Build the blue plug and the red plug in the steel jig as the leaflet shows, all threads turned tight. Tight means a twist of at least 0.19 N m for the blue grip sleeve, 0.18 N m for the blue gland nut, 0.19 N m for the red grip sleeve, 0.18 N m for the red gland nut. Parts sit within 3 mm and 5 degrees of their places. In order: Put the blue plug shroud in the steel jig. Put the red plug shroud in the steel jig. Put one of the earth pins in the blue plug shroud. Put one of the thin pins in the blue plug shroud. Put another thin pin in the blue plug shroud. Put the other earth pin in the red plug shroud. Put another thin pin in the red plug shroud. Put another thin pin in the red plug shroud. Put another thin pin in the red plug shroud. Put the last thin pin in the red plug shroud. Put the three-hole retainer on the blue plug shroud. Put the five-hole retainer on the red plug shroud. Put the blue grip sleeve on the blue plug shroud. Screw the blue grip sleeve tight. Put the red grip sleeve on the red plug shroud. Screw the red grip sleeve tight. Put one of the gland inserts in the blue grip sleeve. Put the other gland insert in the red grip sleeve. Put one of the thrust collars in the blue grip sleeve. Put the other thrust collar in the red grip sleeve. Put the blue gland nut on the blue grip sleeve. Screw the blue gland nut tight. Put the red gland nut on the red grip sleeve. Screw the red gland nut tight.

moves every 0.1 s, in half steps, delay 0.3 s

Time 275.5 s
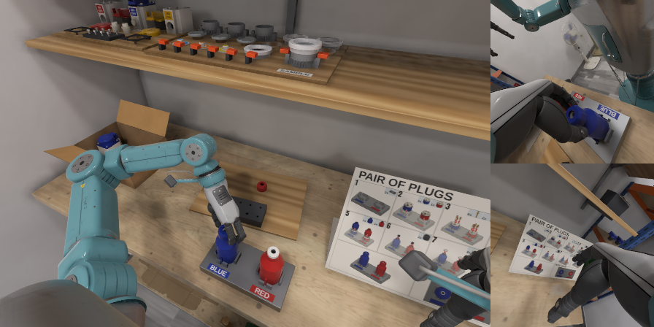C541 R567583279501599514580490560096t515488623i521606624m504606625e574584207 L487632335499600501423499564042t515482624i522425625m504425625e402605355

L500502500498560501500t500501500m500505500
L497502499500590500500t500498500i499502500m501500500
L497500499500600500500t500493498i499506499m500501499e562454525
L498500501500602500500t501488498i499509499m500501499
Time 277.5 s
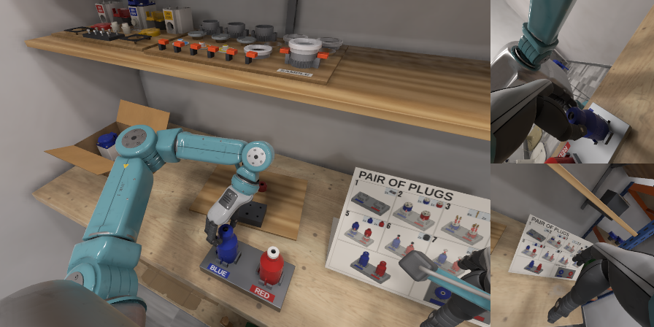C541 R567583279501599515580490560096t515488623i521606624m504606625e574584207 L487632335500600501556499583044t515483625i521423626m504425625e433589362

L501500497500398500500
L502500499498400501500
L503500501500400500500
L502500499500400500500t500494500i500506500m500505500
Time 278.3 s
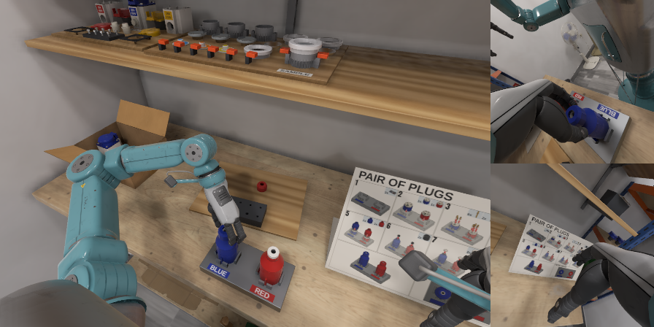C541 R567583279501599514580490560096t515488623i521606624m504606625e574584207 L487632335500600501423499564043t515482625i521425626m504424625e402605355

Lt500500499m500505500
Lt500498499i500502499m501500500
L500502500500506500500t500493499i500507499m500501500
L498502501501540502500t501488498i500508499m500502499
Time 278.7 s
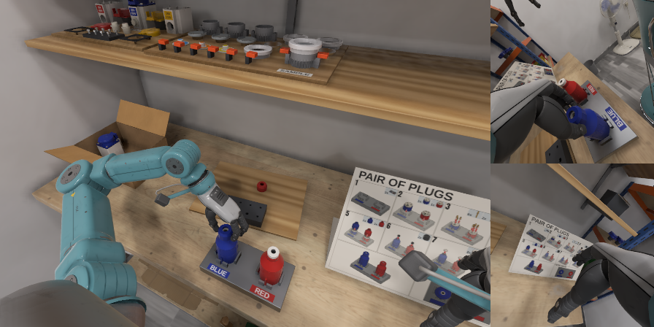C541 R567583279501599514580490560096t515488623i521606624m504606625e574584207 L487632335500600500409500541035t515479625i521428626m504430625e399607354

L497500499501578502500t501486497i499509498m500504498
L498500501500598500500
L498500501500602500500i500510498e565450523
L498500501500602500500
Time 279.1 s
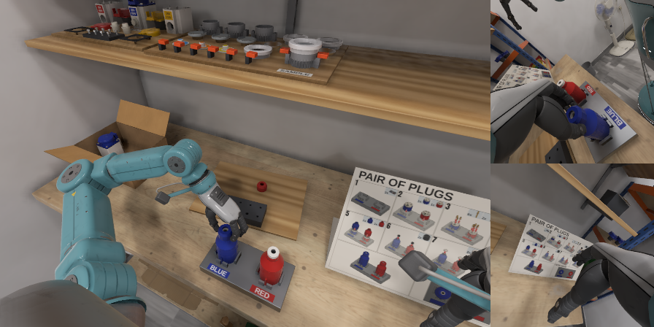C541 R566583279501599514580490560096t515488623i521606624m504606625e574584207 L487632335500600500418499558033t515478624i521429626m504430625e403604356

L498500501500602500500e579446519
L500500500500602500500
L501500502502602499500
L498500501502600499500
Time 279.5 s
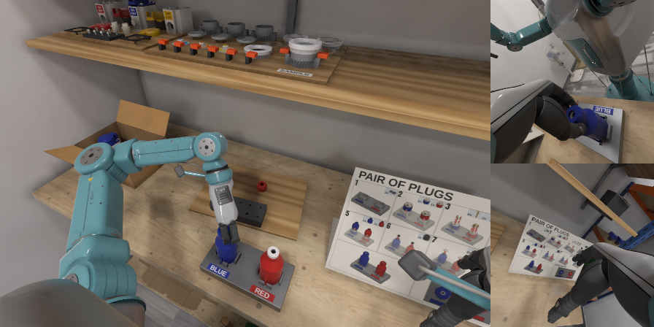C541 R566583279501599514580490560096t515488623i521606624m504606625e574584207 L487632335500600500478500597032t515478624i522429626m504430625e418594361

L498500501500600500500t500491498i499507498m500503499e576470500
L501502502500600500500t500497500i500502500m500501500
L501500502500594500500t500501500i500499500m500499500
L501500502500560500500t500501500i500498500m500498500
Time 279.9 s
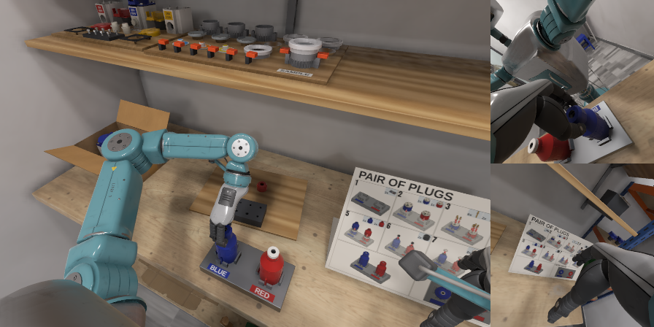C541 R567583279501599514580490560096t515488623i521606624m504606625e574584207 L486632335500600500549500587033t515478624i522429626m504430625e435588362

L500502500500516500500t500501500i500498500m500498500
L497500499500462500500t500502500i500497500m500497500e478498500
L499500498500422500500t500505500i500494500m500494500
L500500500502402499500t500506500
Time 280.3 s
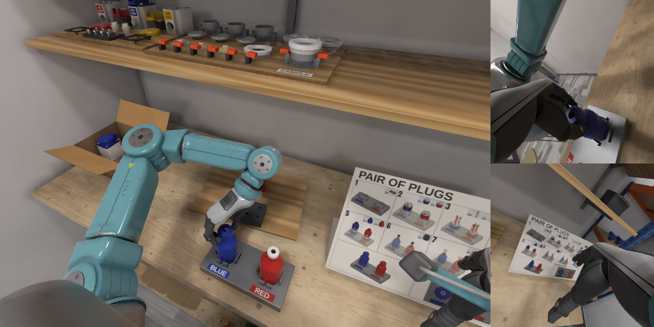C541 R567583279501599514580490560096t515488623i521606624m504606625e574584207 L487632336500600500587500550036t515480624i521428626m504429625e443586361

L500500500500398500500t500504500m500496500
L499500498499400498500t500501500e420526495
L501500497499400498500t500499500
L502500499500400500500
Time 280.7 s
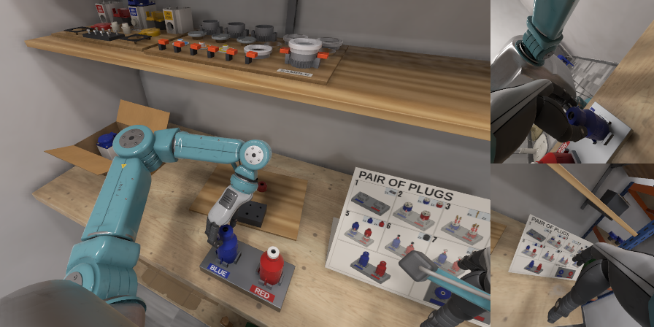C541 R567583279501599514580490560096t515488623i521606624m504606625e574584207 L487632336500600501548499588047t515485624i522422626m504423625e431589362

L502500499498398501500
L502500499500398500500
L502500499500400500500t500497500i500504500m500502500
L500500500500400500500t500495500i500506500m500505500
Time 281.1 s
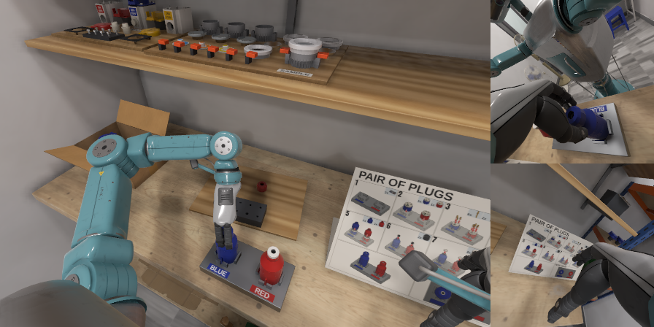C541 R567583279501599514580490560096t515488623i521606624m504606625e574584207 L487632335500600501477499597048t515485624i521422626m504422625e413597360

L500498500497406499500t500495500i500506500
L502498499497440499500t500495500i500506500m500505500
L502500499500484500500t500496500i500502500m500505500
L500502500500536500500t500496500
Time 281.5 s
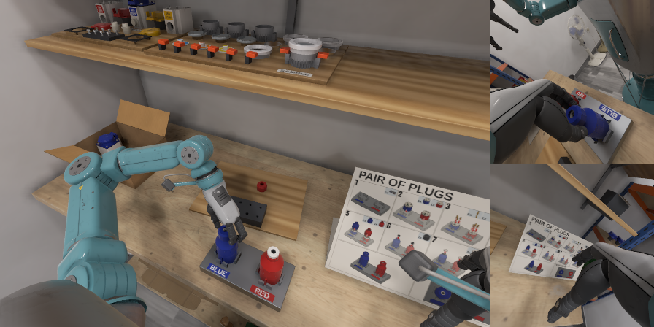C541 R567583279501599514580490560096t515488623i521606624m504606625e574584207 L487632335500600501418499557041t515482624i521426626m504425625e401606355

L498502501500578500500t500501500m500504501
L498500501498598501500t500498499i499504499m501500500
L498500501501602502500t500493498i499507498m501501499e566446525
L498500501500602500500t500488498i499509498m500502499
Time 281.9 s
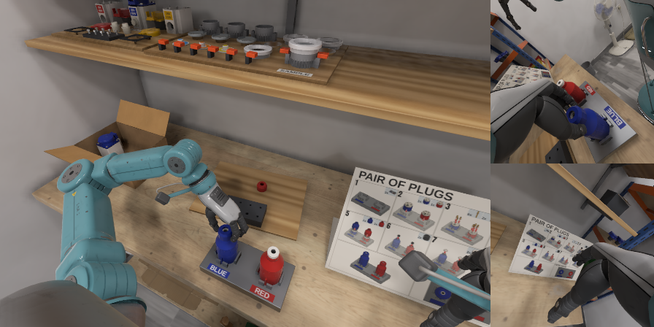C541 R567583279501599514580490560096t515488623i521606624m504606625e574584207 L487632335500600501418500557035t515479625i522428626m504430625e403605356

L497500499500602500500t500487498i500509499m500504499e579448519
L500500500500602500500
L501500502502602499500t500490498m500503499
L498500501500600500500t500491498i500508498e579468505
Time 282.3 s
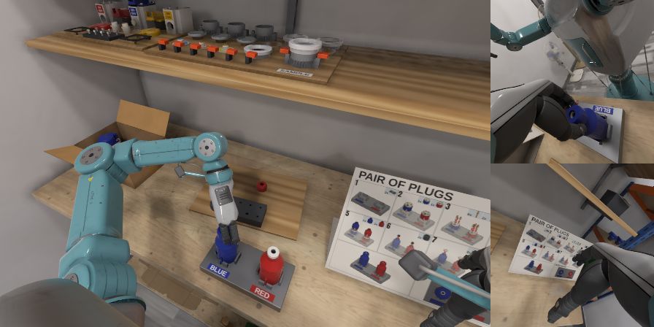C541 R566583279501599515580490560096t515488623i521606624m504606625e574584207 L487632335500600500478500598033t515478624i521429625m504430625e418594361

L498500501500600500500t500494499i500505499m500502499
L501500502500600500500t500498500i500501500m500501500e570472496
L501500502500594500500t501500500i500499500m500499500
L500500500500560500500t500501500i500498500m500498500
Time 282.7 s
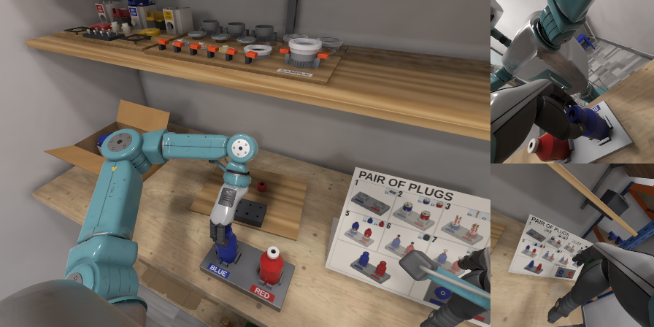C541 R567583279501599514580490560096t515488623i521606624m504606625e574584207 L486632335500600500549500587033t515478624i522430626m504430625e435587362

L500500500500516500500t500501500i500498500m500498500
L498502501500462500500t500502500i500497500m500497500
L500502500502422499500t500505500i500493500m500494500
L499500498502402499500t500506500m500494500e434514502
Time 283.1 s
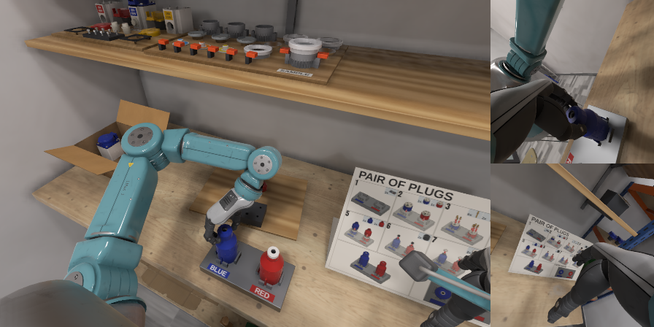C541 R567583279501599514580490560096t515488623i521606624m504606625e574584207 L487632335500600500587500550037t515480624i522428626m504429625e443585361

L499498498500400500500t500503500
L501498497499400498500i499500500
L502500499499398498500
L500500500500398500500i500501499e417534486
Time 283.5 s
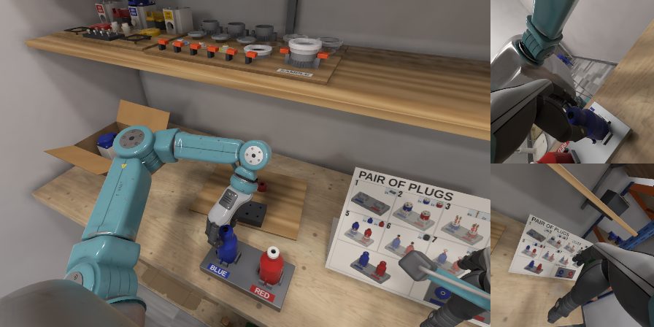C541 R567583279501599514580490560096t515488623i521606624m504606625e574584208 L487633335500600501548499588048t515485625i522421626m504423625e431588362

L500500500498400501500
L502500499498400501500
L502500499500400500500t500497500i500503500m501503500
L502500499500398500500t500495500i500505500m501505500
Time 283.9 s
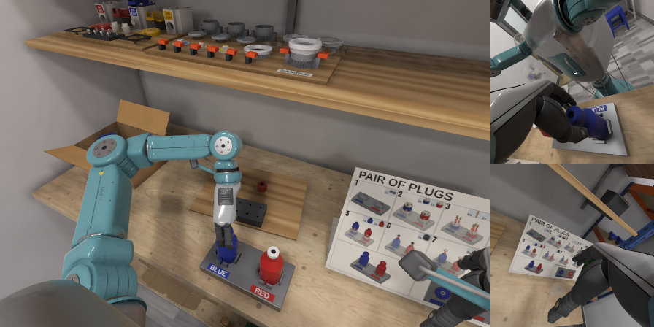C541 R567583279501599514580490560096t515488623i521606624m504606625e574584207 L487632335500600501476499597048t515485624i521422625m504422625e413596359

L502500499499406498500t500495500m500505500
L502500499499440498500t500495500i500504500m500505500
L500498500497476499500t500496500i500504500m500505500
L500500500t500496500i500504500m500505500
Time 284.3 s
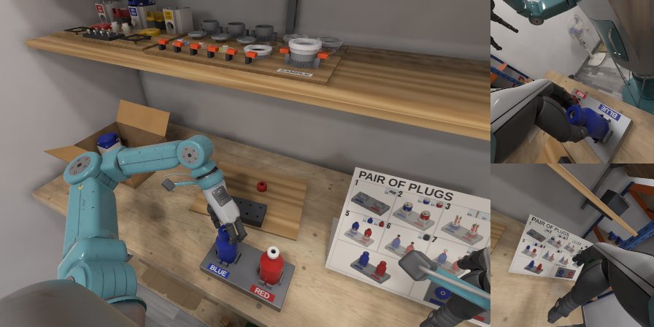C541 R567583279501599514580490560096t515488623i521606624m504606625e574584207 L487633335500600501418499557041t515482625i521426625m504425625e401606355

Lt500499500i500499500m500501500
Lt500495499i500502500m500501499
L498500501501522502500t501490498i500505499m500502499
L498500501501562502500t501488497i499507498m500504498
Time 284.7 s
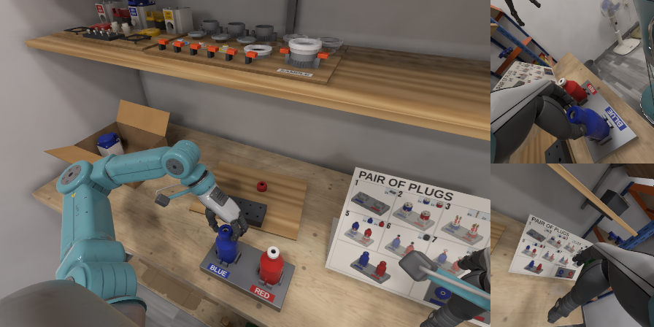C541 R567583279501599514580490560096t515488623i521606624m504606625e574584207 L488632335500600500409500541035t515479625i521429625m504430626e399608354

L500500500500590500500
L500500500500600500500t500489498i500508499m500506499
L497500499500602500500i500508499e570446523
L497500499500602500500
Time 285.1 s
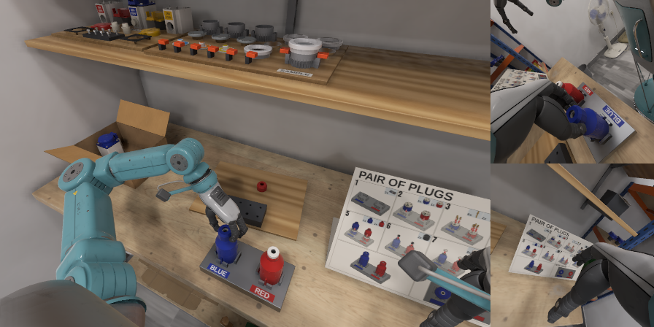C541 R567583279501599514580490560096t515488623i521606624m504606625e574584207 L487632335499600500424500565033t516477624i521429625m504429625e404603357

L498500501502602499500
L499502503502602499500e582458513
L499502503500602500500
L499500503500600500500e581466502
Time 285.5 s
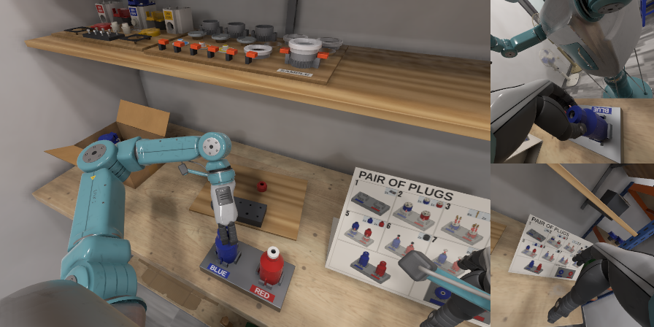C541 R567583279501599514580490560096t515488623i521606624m504606625e574584207 L487632335500600500487500599033t516478624i521430625m504430625e420593361

L501500502500600500500t500494499i500503499m500502499
L501502502500600500500t500499500i500499500m500501500
L500502500500578500500t500501500m500499500e549488496
L500500500500540500500t500502500i500499500m500498500
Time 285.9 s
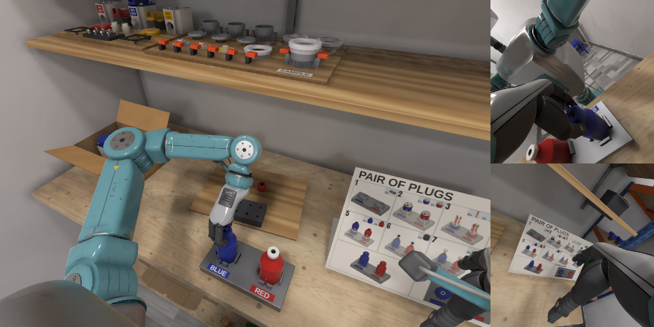C541 R567583279501599514580490560096t515488623i521606624m504606625e574584207 L487632336500600500557500582033t516478624i521430625m504430625e437586362

L498500501502488499500t500502500i500498500m500497500
L497500499502440499500t500502500i500497500m500497500
L499500498500410500500t499505500i500494500m500493500e442516504
L502500499500400500500t499504500
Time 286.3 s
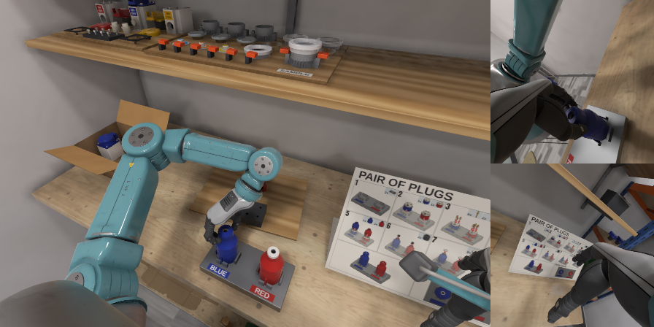C541 R567583279501599514580490560096t515488623i521606624m504606625e574584208 L487633336500600500586500550037t516481625i521428625m503429625e442585361

L502500499500398500500t499502500e423522498
L499500498499398498500m501499500
L499500498499400498500
L502500499500400500500
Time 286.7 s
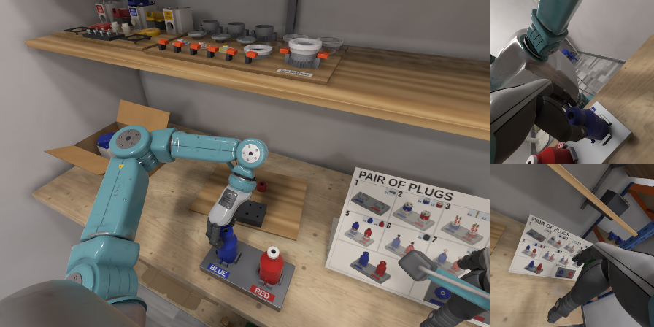C541 R567583279501599515580490560096t515488623i521606624m504606625e574584207 L487633335500600501540499592047t515485625i521423625m503422626e429589362

L502500499498400501500
L502500499500400500500
L500500500500398500500t500494500i500505500m500505500
L502498499499398498500
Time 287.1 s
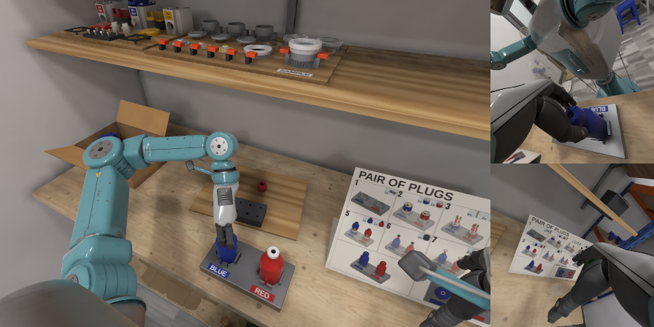C541 R567583279501599514580490560096t515488623i521606624m504606625e574584207 L487633335500600501468499595048t515485625i521422625m504421626e411598359

L502498499497420499500t500495500i500505500m500505500
L502500499497460499500t500495500i500505500m500506500
Lt500500499i500505500m500506500
Lt500501500i500499500m500506500
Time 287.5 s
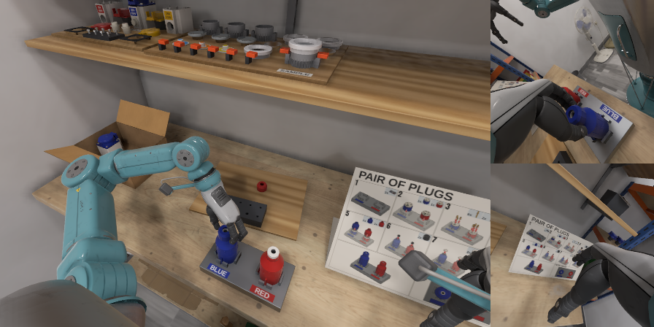C541 R567583279501599514580490560096t515488623i521606624m504606625e574584207 L487633335500600501413500550039t515480625i521426625m504426626e400607354

Lt500496499i500501499m500501499
L498500501500504500500t501488498i500505499m500501499
L498500501500520500500t502477494i499513497m500505497
L500500500500538500500t503468490i499520494m500511496
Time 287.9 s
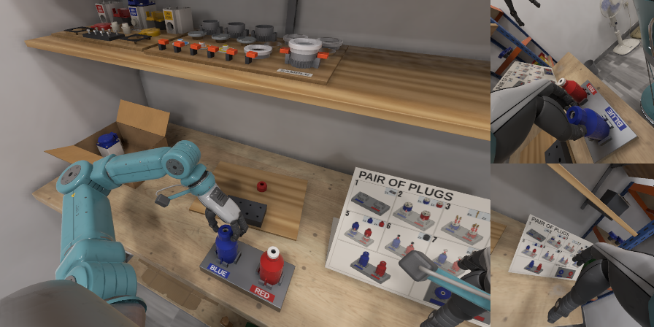C541 R567583279501599514580490560096t515488623i521606624m504606625e574584207 L488633335500600500409500541036t515481624i521429625m504431626e399608354

L500500500501550502500t503467489i499522493m500512496
L500500500501552502500t503467488i499523493
L499500498500550500500
L497500499500550500500
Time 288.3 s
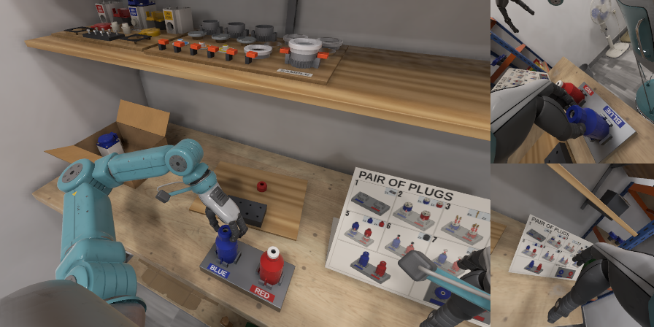C541 R567583279501599514580490560096t515488623i521606624m504606625e574584207 L487633335500600500418500557031t515477624i521429625m504430625e402605355

L498500501500550500500
L500500500500550500500
L500500500500550500500
L500500500500550500500e541474511
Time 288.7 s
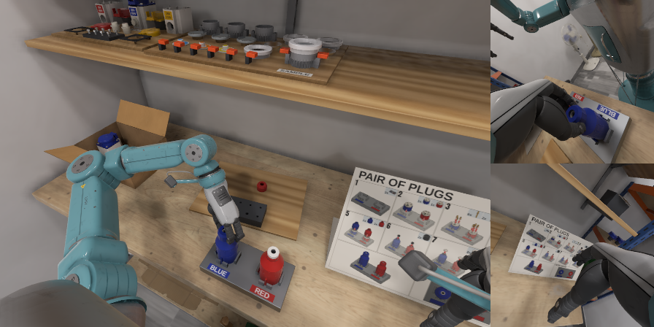C541 R567583279501599514580490560096t515488623i521606624m504606625e574584207 L487633335500600500444500583031t516476624i521429625m503431625e409601358

L498500501500550500500
L498500501502550499500
L498500501500550500500
L500500500500550500500t501468489m501512496
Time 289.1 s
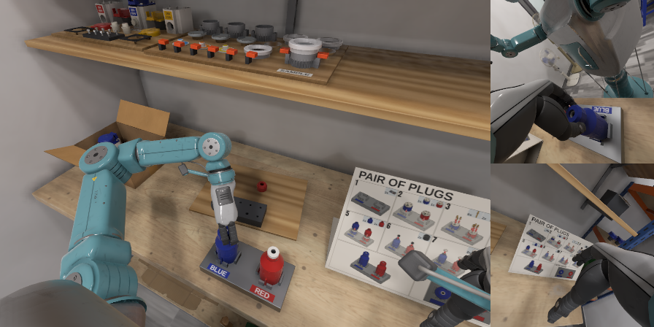C541 R567583279501599514580490560096t515488623i521606624m504606625e574584207 L487633335500600500477500597031t516476624i521429625m503431625e417596361

L500500500500550500500e543482505
L500500500501550502500
L498500501501550502500
L498500501500552500500
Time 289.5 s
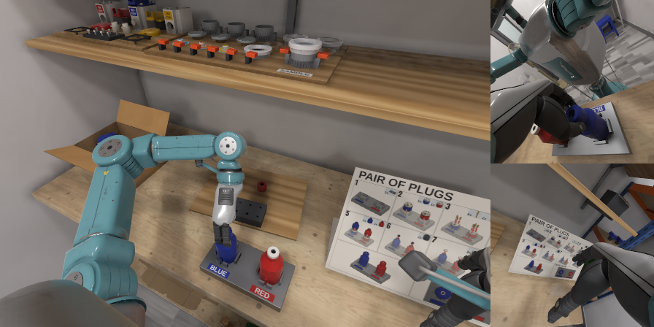C541 R567583279501599514580490560096t515488623i521606624m504606625e574584207 L487633335500600500514500599031t515476624i521429625m504431625e426593362

L498500501500550500500e536486500
L500500500500550500500t502464486i500525491m501513495
L500500500500550500500
L498500501500550500500
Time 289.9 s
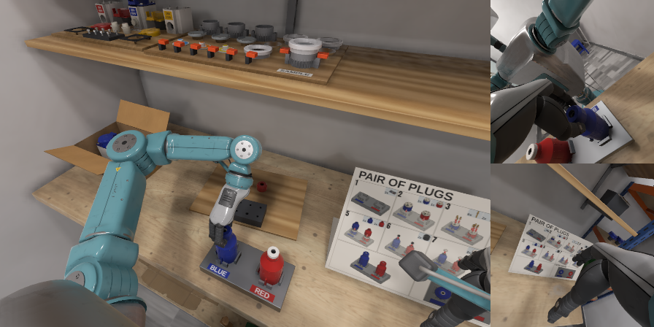C541 R567583279501599514580490560096t515488623i521606624m504606625e574584207 L487633335500600500549500587031t515476624i521429625m504431625e434590362

L498500501500550500500e530488496
L498500501500548500500
L500500500500488500500
hold
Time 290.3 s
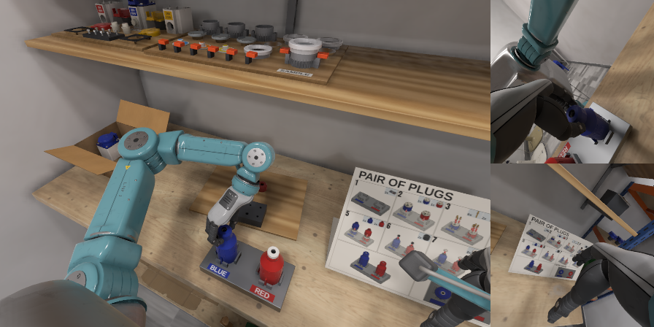C541 R567583279501599514580490560096t515488623i521606624m504606625e574584207 L487633335500600500576500564031t516476624i522430625m504431625e441588362

hold
hold
hold
hold
